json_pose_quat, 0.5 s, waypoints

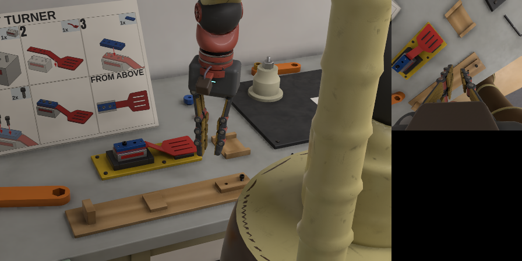R 500 -215 913, 1 1 -100, -85 -53 -1, 20. Camera -262 595 1594, 61 -61 -51, -70 -72 3
{"arm": {"position": [0.500, -0.215, 0.913], "rotation": [0.006, -0.875, 0.485, 0.001], "gripper": 0.020}}

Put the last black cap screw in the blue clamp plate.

{"arm": {"position": [0.440, -0.246, 0.903], "rotation": [0.005, -0.977, 0.212, 0.002]}}
